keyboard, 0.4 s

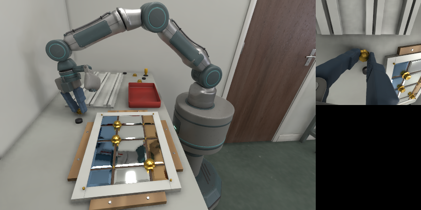R -295 380 612, 22 97 -5, 96 -23 -18, 23. Base. Camera 405, 4 48 88, 100 -8 0

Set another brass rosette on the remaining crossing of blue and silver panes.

> d36 r59 s45 q27 j1 x5
